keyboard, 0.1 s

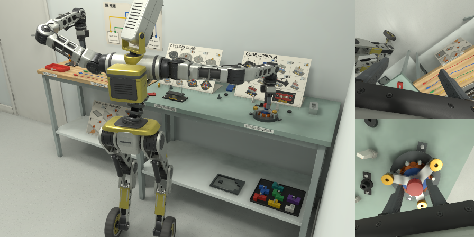R 496 702 1645, 0 100 0, -5 0 -100, 50. L -578 461 1951, 0 100 0, -18 0 98, 110. Base. Camera 778, 0 43 90, 100 0 0

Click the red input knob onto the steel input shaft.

R> r12 z40
